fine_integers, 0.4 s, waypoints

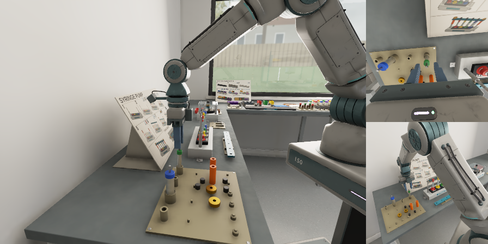R 599 -113 121, -1 0 -100, -34 -94 0, 35. Camera 679 421 338, -17 -95 -26, -98 18 -1
59888,-11274,12139,-30948,5363,136,3549

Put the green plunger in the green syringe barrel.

59847,-11205,9264,-30947,5348,140,3549
